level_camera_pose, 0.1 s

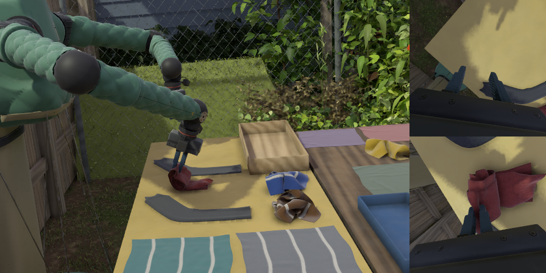R -141 604 1792, -36 93 6, 91 36 -17, 9. L -163 537 2250, 0 100 1, 61 1 -79, 50. Base. Camera 679, -2 27 96, 100 8 0
R465651698464593506591536483009 L459634812500600501561501421050 B500500500

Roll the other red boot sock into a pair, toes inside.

R468651698451587506586549489001
